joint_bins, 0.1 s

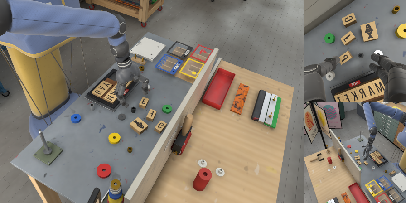R joints 116 29 -119 120 -61 -5 -67, 725 -73 90, 30 8 -95, -39 -90 -19, 88, tips 0 -56 177, 15 54 179, -15 54 178. Torso joints 646. Base. Camera 1172 -743 938, -32 60 -73, 82 56 11

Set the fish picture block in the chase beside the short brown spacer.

126 129 129 122 126 134 148 148 128 128 128 128 128 128 128 128 128 128 128 128 128
